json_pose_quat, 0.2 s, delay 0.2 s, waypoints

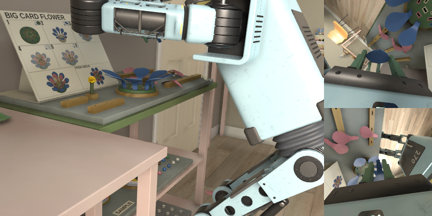R 455 -119 1024, -48 10 -87, -84 -32 43, 24. L 426 -43 1023, -10 -69 -72, 85 32 -42, 62. Base. Camera -219 1121 1085, 44 -86 -25, -88 -47 5
{"right": {"position": [0.455, -0.119, 1.024], "rotation": [0.105, 0.780, -0.572, -0.231], "gripper": 0.024}, "left": {"position": [0.426, -0.043, 1.023], "rotation": [0.139, 0.469, 0.800, -0.347], "gripper": 0.062}, "base": [0.000, 0.000, 0.000]}

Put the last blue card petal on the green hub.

{"right": {"position": [0.464, -0.121, 1.038], "rotation": [0.105, 0.780, -0.573, -0.231]}, "left": {"rotation": [0.140, 0.469, 0.800, -0.346], "gripper": 0.060}}
